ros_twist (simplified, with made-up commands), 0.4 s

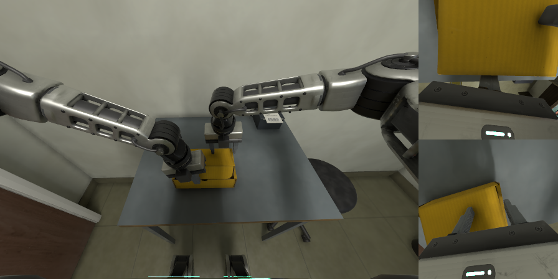R 430 -53 908, 8 -9 -99, -3 -100 9, 67. L 326 41 883, -1 -28 -96, 1 -96 28, 0. Base. Head 0 48. Camera 118 0 1309, 67 0 -74, 0 -100 0

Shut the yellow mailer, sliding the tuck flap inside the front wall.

right_twist: {linear: {x: 0.018, y: 0.000, z: 0.028}, angular: {x: 0.00, y: 0.00, z: -0.03}}
right_gripper: {position: 0.068}
left_twist: {linear: {x: 0.008, y: 0.003, z: 0.006}, angular: {x: 0.00, y: 0.00, z: -0.01}}
left_gripper: {position: 0.000}
cmd_vel: {linear: {x: 0.000, y: 0.000}, angular: {z: 0.000}}
head: {pan: 0.00, tilt: 0.00}
